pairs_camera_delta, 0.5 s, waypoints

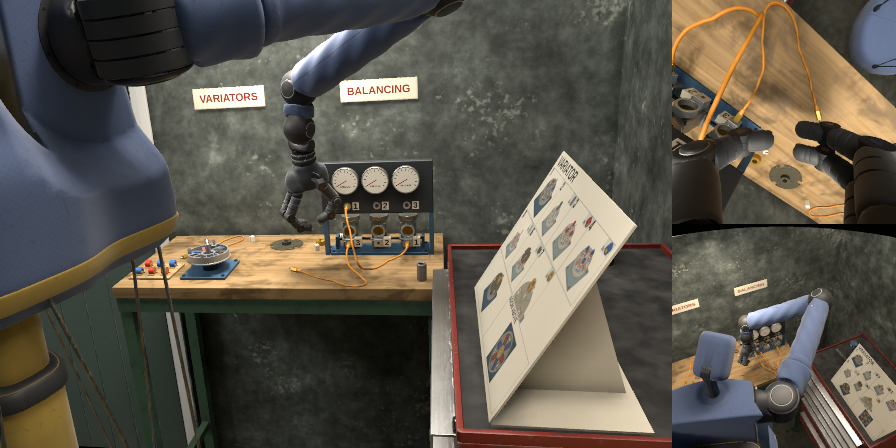R -57 3 1542, 12 88 46, -89 30 -35, 23, tips 0 -23 158, 15 22 160, -15 22 160. Base. Camera 579, -7 -95 -30

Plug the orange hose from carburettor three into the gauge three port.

position x=-44 y=+77 z=-2 rotation rx=-4.1 ry=-21.7 rz=+0.9 grip=-1 thumb thumb_x=+0 thumb_y=-1 thumb_z=+0 index index_x=+0 index_y=+0 index_z=+0 middle middle_x=+0 middle_y=+0 middle_z=+0 | base forward=+0 left=+0 turn_left=+0.0
